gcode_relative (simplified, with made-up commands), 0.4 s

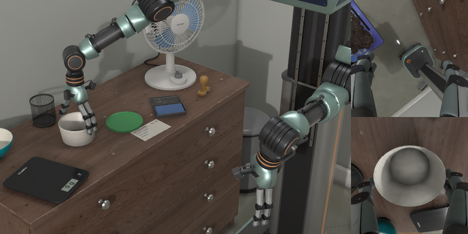R 422 -595 61, 7 0 -100, 0 100 0, 126, tips 0 -74 145, 12 73 146, -12 73 146. L 496 148 164, -9 -31 -95, -55 -78 31, 126, tips 0 75 145, 12 -74 147, -12 -74 147. Camera 1503 748 1099, -66 -55 -52, -64 77 -1

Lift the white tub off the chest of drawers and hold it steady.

T1 G91 G1 X-0.4 Y0.4 Z-0.8 A0.0 B0.0 C0.0 S106.5
T1 M100 (thumb) 0.0 -2.2 -0.3
T1 M100 (index) 0.0 -3.5 0.1
T1 M100 (middle) 0.0 -3.1 0.0
